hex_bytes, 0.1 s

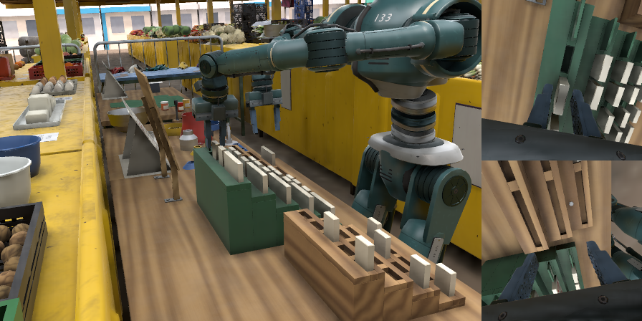R 68 335 1480, 6 98 -17, 95 0 30, 66. L -81 302 1195, -5 98 17, 95 0 30, 26. Base. Camera 516, -1 29 96, 100 5 0

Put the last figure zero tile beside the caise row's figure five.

80080080080080080065B80581071F800800800C3F800800800
